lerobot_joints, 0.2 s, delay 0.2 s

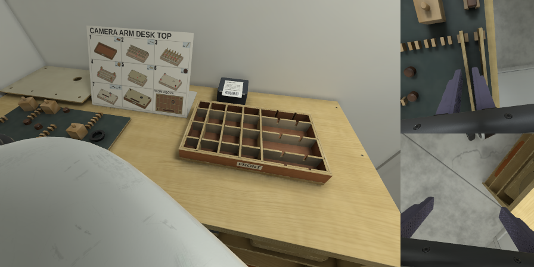R joints 124 82 -105 123 -76 103 -106, 335 -368 161, 0 0 -100, 53 85 0, 128. L joints 85 134 -91 72 95 -86 57, -29 753 56, 0 0 -100, -87 -49 0, 20. Torso joints 350. Base. Head 41 46. Camera 130 53 460, 52 46 -72, 66 -75 0
{"right_j1.pos": 124.4, "right_j2.pos": 82.2, "right_j3.pos": -105.0, "right_j4.pos": 122.5, "right_j5.pos": -75.7, "right_j6.pos": 103.4, "right_j7.pos": -106.4, "right_grip.pos": 100, "left_j1.pos": 84.6, "left_j2.pos": 133.8, "left_j3.pos": -91.3, "left_j4.pos": 71.6, "left_j5.pos": 95.2, "left_j6.pos": -86.3, "left_j7.pos": 57.1, "left_grip.pos": 15, "t1.pos": 349.7, "forward.pos": 0.0, "left.pos": 0.0, "turn_left.pos": 0.0, "pan.pos": 41.3, "tilt.pos": 46.0}

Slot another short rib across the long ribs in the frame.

{"right_j1.pos": 124.4, "right_j2.pos": 82.2, "right_j3.pos": -105.0, "right_j4.pos": 122.5, "right_j5.pos": -75.7, "right_j6.pos": 103.4, "right_j7.pos": -106.4, "right_grip.pos": 100, "left_j1.pos": 86.0, "left_j2.pos": 133.7, "left_j3.pos": -93.7, "left_j4.pos": 71.6, "left_j5.pos": 94.8, "left_j6.pos": -84.5, "left_j7.pos": 57.1, "left_grip.pos": 15, "t1.pos": 349.7, "forward.pos": 0.0, "left.pos": 0.0, "turn_left.pos": 0.0, "pan.pos": 41.3, "tilt.pos": 46.0}
